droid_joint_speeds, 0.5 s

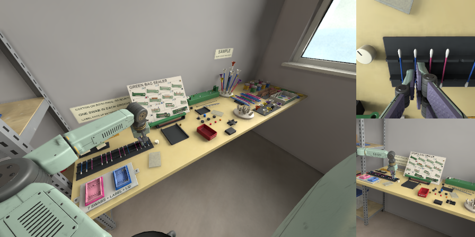R joints -41 98 90 107 95 82 113, 755 -111 32, 24 0 -97, 0 100 0, 1. Torso joints 571. Base. Camera 231 -44 556, 69 -41 -59, -51 -86 0

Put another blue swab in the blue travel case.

[-0.24, 0.07, -0.12, 0.23, -0.10, 0.05, 0.00, 1.00, 0.000, 0.000, 0.000, 0.000]
